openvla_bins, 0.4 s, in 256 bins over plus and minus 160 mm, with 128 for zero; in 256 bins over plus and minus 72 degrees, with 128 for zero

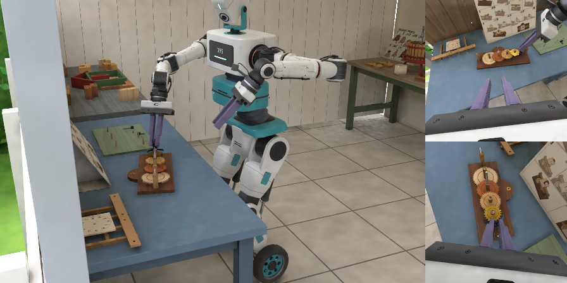R -230 7 1944, -8 99 -9, -98 -7 21, 13. L 18 -66 1779, -64 74 18, -15 -35 92, 30. Base. Camera 784, -1 -93 -36

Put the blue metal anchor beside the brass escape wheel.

128 133 131 128 128 128 19 128 128 128 128 128 128 60 128 128 128
